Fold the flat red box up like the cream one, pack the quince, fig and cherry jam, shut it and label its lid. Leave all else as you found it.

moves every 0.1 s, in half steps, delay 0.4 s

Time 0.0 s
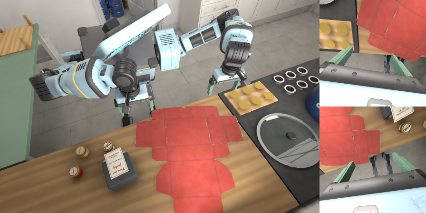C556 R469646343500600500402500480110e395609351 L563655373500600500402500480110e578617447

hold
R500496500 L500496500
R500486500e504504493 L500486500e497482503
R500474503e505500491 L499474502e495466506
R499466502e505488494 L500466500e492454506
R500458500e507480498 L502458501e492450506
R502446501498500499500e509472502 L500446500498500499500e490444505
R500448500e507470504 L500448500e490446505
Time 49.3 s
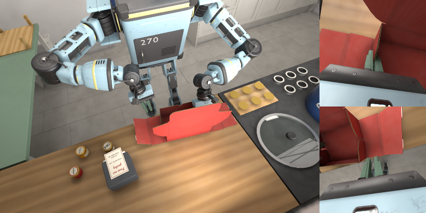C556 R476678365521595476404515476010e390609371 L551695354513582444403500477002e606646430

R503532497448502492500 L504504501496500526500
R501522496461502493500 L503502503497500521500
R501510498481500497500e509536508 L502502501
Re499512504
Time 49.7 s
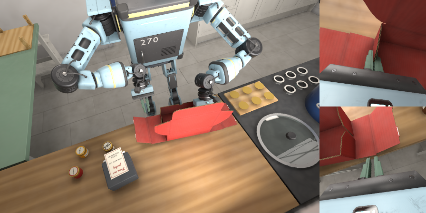C556 R473689369514578439402501478010e401621368 L551695354508582443403494477002e607646432

R500500497500500500500 L500502500500498503500
R500500497
hold
hold
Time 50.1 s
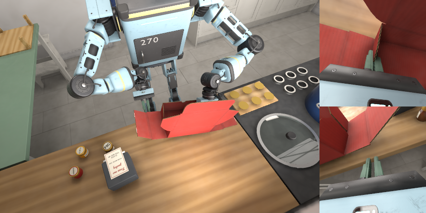C556 R473694369516558420402499479010e407634369 L552695354497580440404480478002e611646437

R506500478e486500504
R512500447e475498507 L500502500500500500500
R509502453 L498504499502500491500
R506500478 L496504499504500483500e484496473
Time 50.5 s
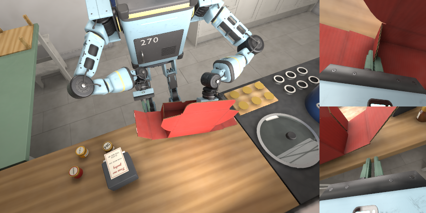C556 R473694369517558420402499479010e407634369 L552695354497580440405480477002e611646437

R508494497 L496506499504500477500
R516484503 L497506500505500476500
R524480505 L498506499504500480500
R534476506
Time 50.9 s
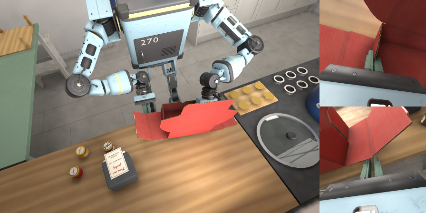C556 R474695361516558420402499480010e404634370 L552695354501581441404485477002e610646436

R537472506504494495500
R533466502512490492500e498468490
R519460493528484490500e456438496
R515452486543476484500e417416507
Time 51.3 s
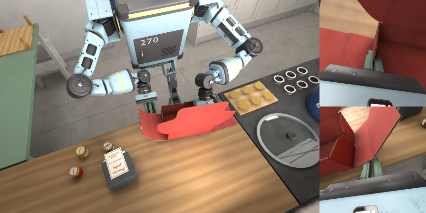C556 R477692362516558420402499480008e406634369 L551695354510582443403496477004e607646431

R511454481551476484500e412416516
R510462479551482486500e435428517
R511466478550486488500e456438514
R511468475549490489500e475446510
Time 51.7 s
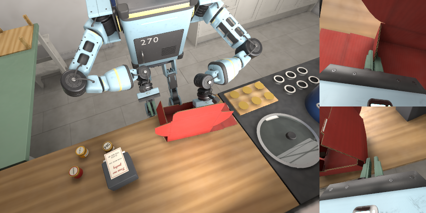C556 R483684361527568432405508471009e404627368 L551695354512582444403498476002e606646430

R511472472546494492500e490464505
R514474472545496494500e501492498
R514478472546496495500e510520495
R512480474547496498500e522526490
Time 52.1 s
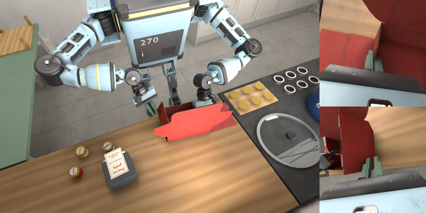C556 R485676357541584466411530467010e389611371 L551695354513582444403499476002e606646429

R513480476538496499500e527512487 L499506502500502500500
R508492491521498500500
hold
R500498500
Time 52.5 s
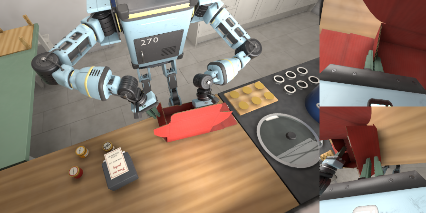C556 R488670350545589497413543477010e389608371 L551695354514582444403500476002e606646429

hold
R503506500501500498540
R507516501501500498540
R510526501500500497540
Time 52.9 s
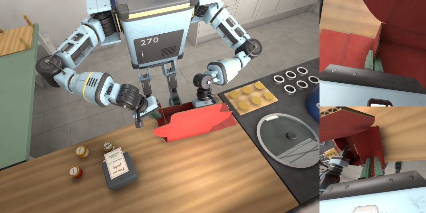C556 R489668348545589510413546482010e393610369 L551695354513582444403500476002e606646429

R511528499500498497536
R514528499
R520528501500500503500
R524530503499500507500
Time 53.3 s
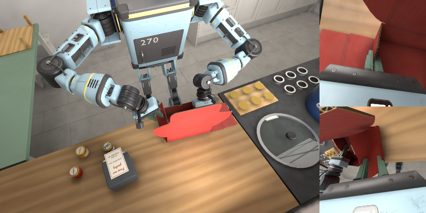C556 R490670348546588510414547482032e393611369 L551695354514582444403500476002e606646429

R527530505497500513500
R524530505496500520500
R517532504495500527500
R508534499491500529500
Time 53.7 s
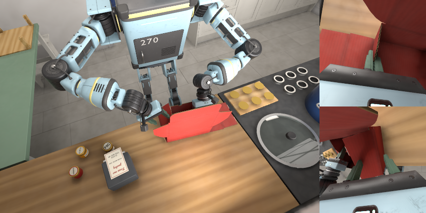C556 R494676349546588511414547481061e397614368 L551695354514582444403500476002e606646429

R497536495481502525500e545482488
R489536485466504521500
R487534475449504519500
R488528471439506516500
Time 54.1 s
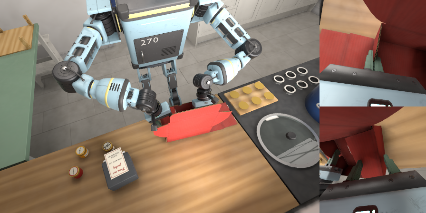C556 R499683349531595507407532479061e407614364 L551695354514582444403500477002e606646429

R491522471441506510500
R494514476454506508500
R498506487475504505500
hold
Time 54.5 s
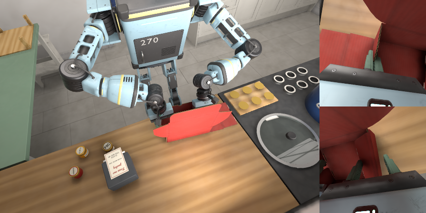C556 R496690346516596477403510476061e415611363 L551695354514582444403500477002e606646429

hold
R498506496500500500460
R498508496500500500460
R498506499500500500460
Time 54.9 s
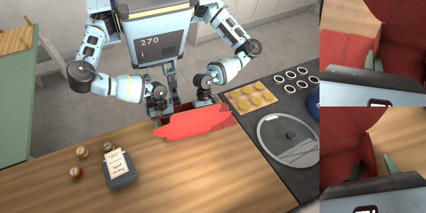C556 R496693342511587451402500478061e420613362 L551695354514582444403500476002e606646429

R498502499500500500465
hold
hold
hold
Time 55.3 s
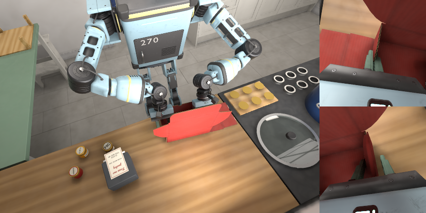C556 R496694342511587451403500478036e420613362 L551695354514582444403500477002e606646429

R504504501500500503497
hold
R504504501502500501497
hold
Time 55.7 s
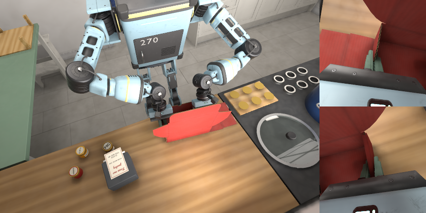C556 R495693342512587451402501478010e419613362 L551695354514582444403500476002e605646429

R506506500
R506514500
R504524498
R505532497
R504540495
